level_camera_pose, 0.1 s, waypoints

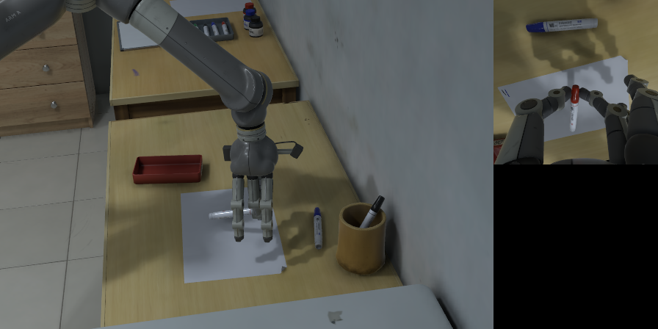R -7 885 1243, 7 100 -6, -19 -4 -98, 9, tips 0 -19 175, 30 95 176, 0 14 177, -30 95 176. Camera 956, -2 53 85, 100 4 0
R498721561507600494481496402009t500500500i500500500m500500500r500500500

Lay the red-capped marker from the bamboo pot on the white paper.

R493727562499600500481500402000t500515494m500477490
